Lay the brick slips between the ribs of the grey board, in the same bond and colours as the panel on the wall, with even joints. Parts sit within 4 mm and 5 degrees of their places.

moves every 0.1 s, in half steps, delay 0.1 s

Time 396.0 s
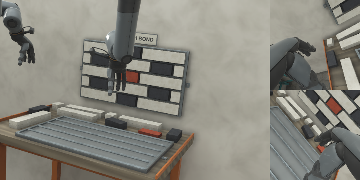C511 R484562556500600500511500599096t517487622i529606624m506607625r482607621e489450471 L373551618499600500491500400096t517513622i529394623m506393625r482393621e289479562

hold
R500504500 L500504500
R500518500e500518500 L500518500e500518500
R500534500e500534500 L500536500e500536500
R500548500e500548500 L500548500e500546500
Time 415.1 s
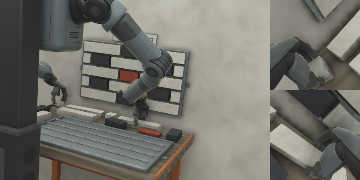C511 R515617639500600500539500592048t517516624i527580625m506580624r487540563e524529536 L398612687500600500443500418048t516485624i526421625m506421624r487460561e330533603

Rt502526494i499486498m500485497r500500497 L518472428500494500500t502483498r500499497e469506461
Rt502523495i499488498m500487497 L519480418500494500500t501484498i499508499
Rt502519497i499490499m500489498r500501497 L518486415500494500500i499509499
Rt502517497i499492499m500490498 L520492414498492499500t502481497r500499499
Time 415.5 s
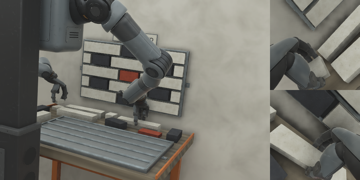C511 R515617639500600500539500592048t516515624i527579625m506580625r487540559e524529537 L401606673500600500446500416049t517486624i526421625m506421624r487459557e324534594

Rt502515498m500491498 L520496414498492499500t502480497i499510499m500510498
Ri500493499m500492498r500501499 L520498416500492500500t502479497r500499499
R500498500r500502499 L520500416500492500500
R498484495t501518497i499492499m500491498 L520504414500492500500
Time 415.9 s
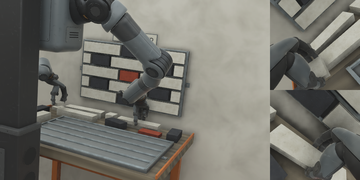C511 R515617639500600500539500592049t517514624i527579625m506580625r487542557e524529536 L406605654500600500451500413049t517486624i526421625m506421624r486458556e322539582

R494468487t501520497i499491499m500490498e519478488 L519506413500492500500
R495440473t501521497 L519508413500492500500i499511498m500509498
R495412456 L519510413500494500500t501487498i499507499m500510498e506512447
R495412426 L518512421498494499500t501491498i500505499m500508498
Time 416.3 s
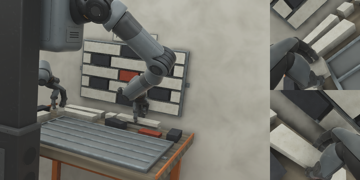C511 R515610636500600500539500592049t517514624i527579625m506580625r486543556e528525533 L410606636500600500457500410043t517482624i526424625m506421625r486458556e323543568

R492430397 L516514433t500493499i500504500m500507499
R493456378t502519497 L513514447500498500500t500495500i500503500m500505499
R492476369e516430408 L507512462t500496500i500502500r500500501
R491496367e508430414 L503508480t500496500m500504499r500500502
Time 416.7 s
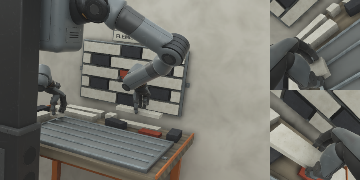C511 R514595616500600500539499592049t517514624i527580625m506580625r486543556e536512515 L414609621500600500460500408044t517483623i526424625m506422625r486458556e324544559

R492508369 Lt500497500i500501500r500501503
R491522371 Lt500498500m500503499r500501504
R490530373497502501500 Lr500501504
R493542378 L500498500i500500499r500501504
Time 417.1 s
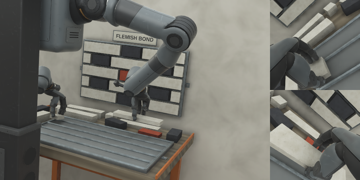C511 R512597587501600500539499592049t517514624i527580625m506580625r486543556e536499497 L414610618500600500460500408044t517484624i526425625m506422625r487458559e325544557

R495550385e481482453 Lt500498500
R496548409e484494467 Lr500501502
R496540439e488506481 Lt500496499i500501500
R498524470 Lt500492499i500502500m500505499r500500499
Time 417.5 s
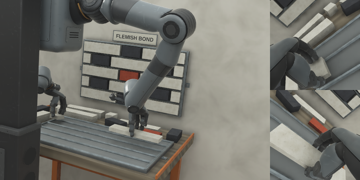C511 R511607563500600500540500592049t517514624i527580625m506580625r486543556e532495486 L414610618500600500460500408045t517485624i526424624m506422625r487459563e325544557

Lt500491499i500503500r500500497
Lt500493499m500506499
L498500499500498500500t500495499i500501500m500505499r500500497
R498498499 Lt500497500i500499501m500505499r500499498
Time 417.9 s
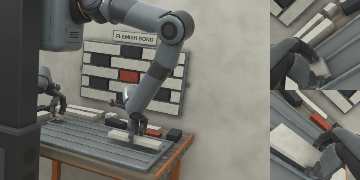C511 R511610559500600500540500592049t517514624i527580625m506580625r486543556e531496485 L414610618500600500460500408042t517483624i526427624m506421625r487460561e325544557

Lt500499500i500498501m500504499r500499500
L499504497506500496500
L497510497513500488500t500499500i500499500r500500503
R500504500 L496514494518500485500m500503499
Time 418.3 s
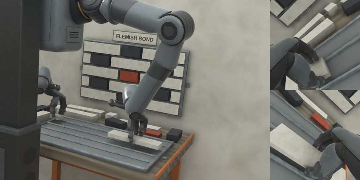C511 R511611559500600499540501592049t517514624i527580625m506580625r486543556e531496485 L414610618502600501461502408044t517484624i526426625m506422625r487459560e325544556

R497516501499502497500 L495516492518500485500i500499500r500501503
R497522503 L495514492516498486500
R499520502 L496512494512498490500r500500502
R499512502501500498500 L499510496506500494500t500497500
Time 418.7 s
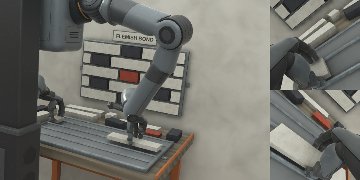C511 R510614559501600499541501591049t517514624i527580625m506580625r486543556e530500485 L414613617512598514462517409045t517484624i526425625m506422625r487460563e324543547

R500506500 L498506499
L498502499
Lr500500499
hold
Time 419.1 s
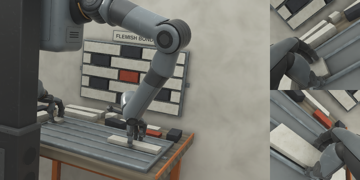C511 R511616559502600499541500591049t517514624i527580625m506580625r486543556e529502484 L413615617515598517463521410045t517484624i526425625m506422625r487459564e325543545

Lt500498500
R500502500t500517497i500492499m500491498 L500500500
Rt500508499i500496500m500496499 Lt500499500m500501500
R498500499t500499500i500501500m500501500 L500502500t500500499m500499500
Lt500501500i500499500
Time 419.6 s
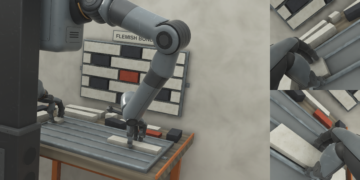C511 R511617559502600499541500591049t517514624i527580625m506580625r486543556e528503484 L414615617515598517463521410045t517484624i526425625m506422625r487459563e325543545

R500496500t501499500i500502500m500502500 Lt500502500i500498500m500498500
R500484500t500498500i500502500m500502500 L500488500t500504500i501494500m500496500r500500501
R501466503t500497500i500503500m500503500 L499474502t500508500i501490500m500492500r500500502
R508458524t500497500i500502500m500502500r500499502 L508464518t500507500m500494500r500500503e491500524
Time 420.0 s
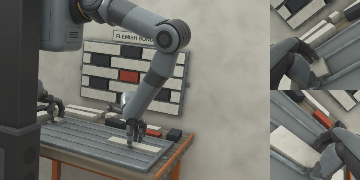C511 R510615559502600499541500591053t517512624i527582625m506582625r486543556e529502484 L414614617515597517463521410049t517486624i526422625m506420625r487459563e325542545

R518460555503500499500i500501500m500501500r500498505 L519460541497500503500
R529472585504502499500r500497506 L531464567491500507500t500501500
R537486605507502498500t500501500r500498507e512530538 L540474583488500510500
R540500612510502497500t500501500r500499505e508548548 L548486592487500512500
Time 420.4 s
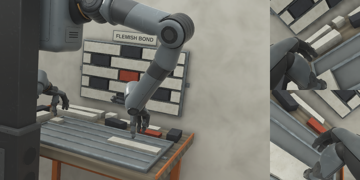C511 R514607570502600501541498591058t517509624i527584625m506584625r487541560e532499488 L417606625513598514462518409062t517493624i527414625m506414625r487459566e325544554

R540510612510502497500r500500504 L547496594485500512500
R538516607510502497500 L543502586487502512500
R534520601508502496500 L540508578490500509500e557504582
R528520582505502498500r500500501 L529512561494500506500e546500561
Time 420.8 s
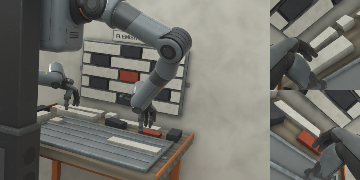C511 R523609595504600507542492590057t517510624i527584625m506584625r487540566e532511499 L427605644503600504461505408062t517492624i527414625m506414625r487459566e337550575

R519516558504502499500 L519512543495500502500
R511510529 L511508523497500501500
R503502510
hold
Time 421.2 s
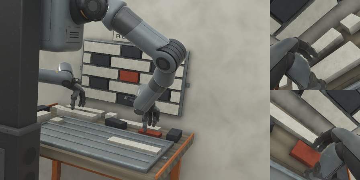C511 R527613609505599510543489590057t517510624i527584625m506584625r487540567e531519508 L432608655500600499461499408062t517492624i527414625m506414625r487459566e345550585

hold
hold
hold
R504520508503500499500 Lt500498500i500503500m500502500
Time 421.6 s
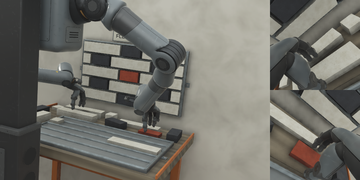C511 R527613608505599510543489589057t517510624i527584625m506584625r487540567e531519508 L432608654500600500461500408062t517492624i527414625m506414625r487459566e345550585

R508536513503500497500 Lt500495500i500502500m500503499
R509530516503500499500 Lt500498500m500502500
R510512519 Lt500495500i500502500m500503500
R507510515e500506517 Lt500501500i500501500m500500501
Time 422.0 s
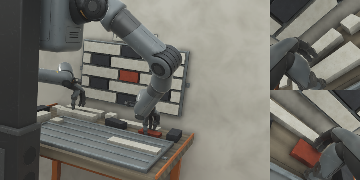C511 R529618611506599512543487589057t517510624i527584625m506584625r487540567e528524510 L432608654500600500461500408057t517489624i527416625m506416624r487459566e345550585

R505514510 Lm500499500
R501512503492500504500 Lm500499500
R499506497485500507500 L500502500
R495502490483500507500 L500518500
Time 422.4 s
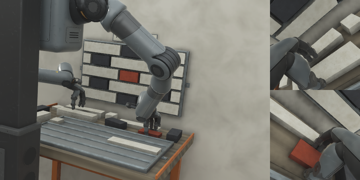C511 R530620613505599510543489589057t517510624i527584625m506584625r487540567e528525513 L431608655500600500461500408057t517490624i527417625m506416625r487459566e345550585

R494500487485500507500 L499534502
Rm500499500 L500536500
R501498498i500498500 L501530498
Rm500498500 L501518498
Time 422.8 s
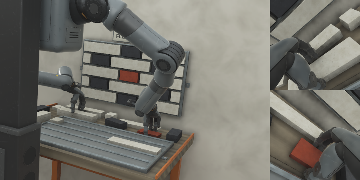C511 R529621611500600500543500590058t517510624i527584625m506585625r487540567e532521517 L431614655500600499461500408057t517490624i527417625m506416625r487459566e347550585

Ri500499500m500499500
R499500502
hold
hold
hold
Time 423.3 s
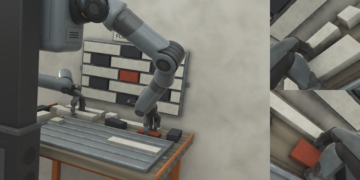C511 R529621611500600500543500590057t517510624i527583625m506583625r487540567e532521517 L431616655500600500461500408057t517490624i527417625m506416625r487459566e347551584

R500500500t500505500i500495500m500495500 L500500500t500495500i500505500m500505500
R500502500 L500502500
Ri500495500m500495500 Li500501500m500505500
Rt500505500i500498500 Lt500500499m500501500
Rt501518497i499492499m500492498r500500498 Lt501487498i500506499m500506498r500500499
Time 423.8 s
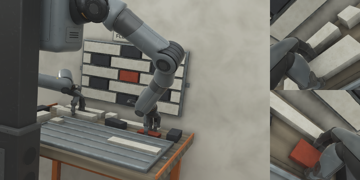C511 R529621612500600500543500590051t517512624i527580625m506580625r487540567e531521517 L432616655500600500461500408052t517487624i527419625m506419625r487459566e348551584

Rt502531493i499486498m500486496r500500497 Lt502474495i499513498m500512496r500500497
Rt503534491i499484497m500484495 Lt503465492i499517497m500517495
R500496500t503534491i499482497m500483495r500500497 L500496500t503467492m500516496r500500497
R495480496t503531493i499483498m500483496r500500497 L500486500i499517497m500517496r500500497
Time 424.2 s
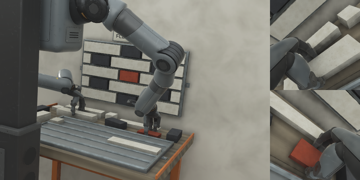C511 R529621611500600500543500590048t517515623i527580625m506579625r487540564e531521517 L431616655500600500461500408048t517485623i527420624m506420624r487459564e347551584

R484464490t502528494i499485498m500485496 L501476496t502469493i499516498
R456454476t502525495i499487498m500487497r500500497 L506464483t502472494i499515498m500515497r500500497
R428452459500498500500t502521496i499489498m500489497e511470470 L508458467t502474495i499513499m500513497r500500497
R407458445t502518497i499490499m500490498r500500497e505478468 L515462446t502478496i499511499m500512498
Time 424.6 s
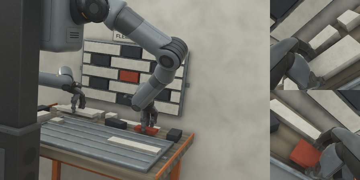C511 R522614608500600500543500590048t516515624i526579625m506579625r487540561e533517514 L432611652500600499461500408048t516485624i526421625m506420625r487459560e346551584

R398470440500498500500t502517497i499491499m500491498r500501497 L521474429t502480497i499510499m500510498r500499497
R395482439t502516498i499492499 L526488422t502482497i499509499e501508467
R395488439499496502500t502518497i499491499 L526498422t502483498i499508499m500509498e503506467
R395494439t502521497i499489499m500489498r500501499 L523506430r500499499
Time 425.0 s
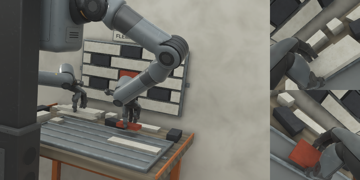C511 R500608595500600500542500591049t517514624i527579625m506579625r487541557e533515506 L437607637500600500461500408049t516486624i527421625m506420625r487458557e346552577

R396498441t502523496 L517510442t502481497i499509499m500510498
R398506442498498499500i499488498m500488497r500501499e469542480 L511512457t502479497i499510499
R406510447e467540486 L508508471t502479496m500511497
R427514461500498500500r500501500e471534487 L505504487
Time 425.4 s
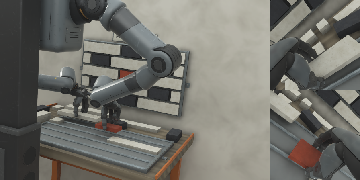C511 R478608582500600500540500592048t517514623i526579625m506579625r486542556e527522500 L441610626500600500461500408049t517486624i527421625m506421625r486457556e347554571

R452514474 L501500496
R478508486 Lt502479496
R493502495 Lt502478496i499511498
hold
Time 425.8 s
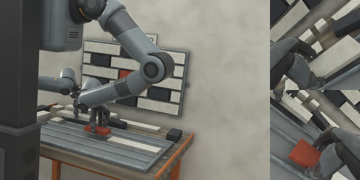C511 R469611577501600500540500592048t517514623i526579625m506579625r486543556e522528498 L441610625500600499461500408049t517486624i527421625m506421625r486457556e347554570

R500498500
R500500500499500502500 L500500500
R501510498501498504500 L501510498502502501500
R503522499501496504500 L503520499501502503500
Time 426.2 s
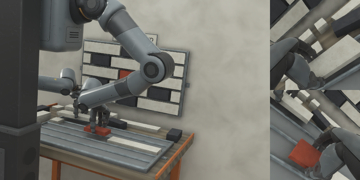C511 R469611577499600500539501592048t517514623i526579625m506579625r486543556e522528498 L441611625500600500461500408049t517486624i526421625m506421625r486457556e347554570

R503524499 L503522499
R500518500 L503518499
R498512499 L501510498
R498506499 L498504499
